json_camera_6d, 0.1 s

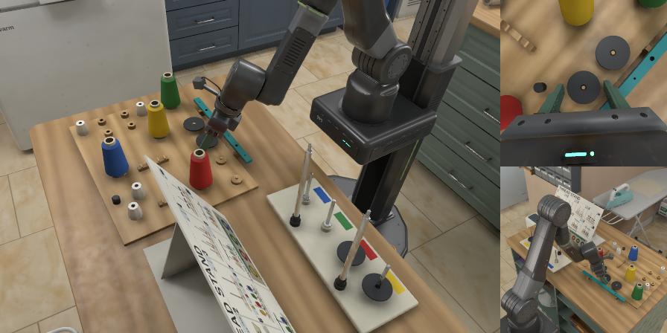R -111 -75 1094, -44 55 71, 24 -69 68, 69. Base. Camera 764, 4 -70 -72
{"arm": {"position": [-0.111, -0.075, 1.094], "rotation": [-0.868, -0.466, -0.170, 0.238, -0.692, 0.682], "gripper": 0.069}, "base": [0.000, 0.000, 0.000]}

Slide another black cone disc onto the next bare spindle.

{"arm": {"position": [-0.110, -0.074, 1.095], "rotation": [-0.868, -0.466, -0.170, 0.236, -0.690, 0.684], "gripper": 0.069}, "base": [0.000, 0.000, 0.000]}
